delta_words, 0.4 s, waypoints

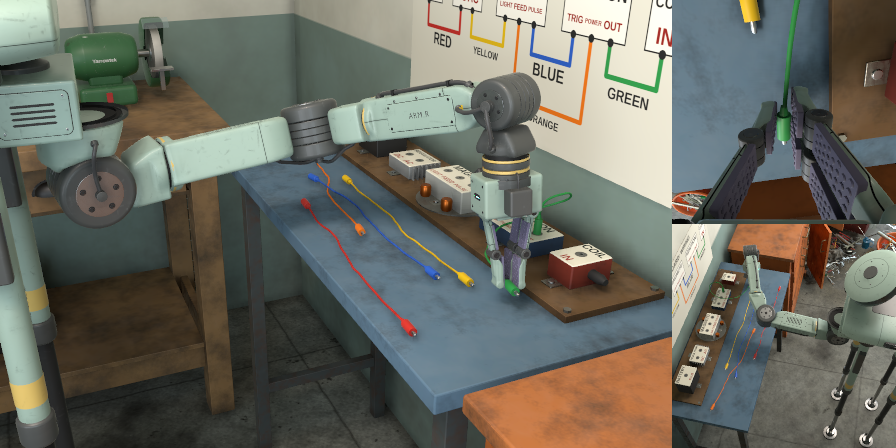R 239 489 925, 7 99 -9, 97 -5 24, 12. Base. Camera 542, 0 41 91, 100 1 0

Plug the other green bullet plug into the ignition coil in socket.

R right 35 up 44 away 15 tipaway 18 cw 18 tipright 13 close 12 B500500500
